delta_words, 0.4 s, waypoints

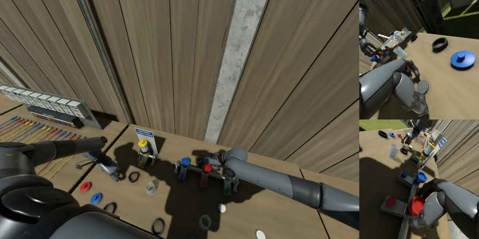R 158 675 312, 1 100 1, -87 0 50, 58, tips 17 9 124, 27 84 124, 6 84 124, -16 84 121. L -399 756 300, 1 100 -1, -89 2 46, 30, tips 18 -14 108, 27 -78 109, 6 -44 75, -13 -40 67. Base. Camera 776, 0 68 73, 100 0 0

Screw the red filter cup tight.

R right 1 up 1 near 1 ccw 37 close 1t500500500i499500500m500500500r500500500 L right 0 close 1t500500500i500501500m500500500r500500500 B500500500
